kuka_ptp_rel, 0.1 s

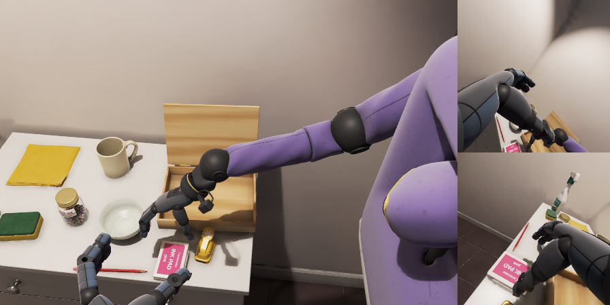R joints 28 18 -30 66 33 -40 22, 564 -193 99, 4 33 -94, 100 -1 4, 83, tips 17 -11 104, 26 92 107, 7 92 107. L joints 29 19 -20 99 84 -50 32, 503 57 431, -17 -97 -19, -97 20 -11, 83, tips 17 11 104, 26 -92 107, 7 -92 107. Torso joints 569. Camera 379 268 844, 7 -70 -71, -99 -11 1

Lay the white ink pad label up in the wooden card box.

R: PTP_REL {A1 -0.10, A2 -0.28, A3 -0.10, A4 -0.71, A5 -0.02, A6 0.68, A7 -0.25}
